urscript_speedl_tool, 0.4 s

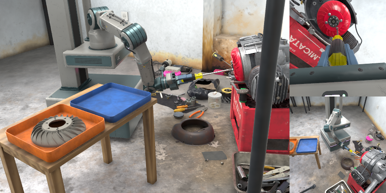R 205 599 1511, 97 -19 -12, -23 -78 -59, 31. Base. Camera 952, -2 42 91, 100 6 0

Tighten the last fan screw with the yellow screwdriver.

speedl(in_tool([0.003, -0.010, 0.001, 0.00, 0.00, 0.00]), a=5)
rq_move(206)
set_base([0.000, 0.000, 0.000])
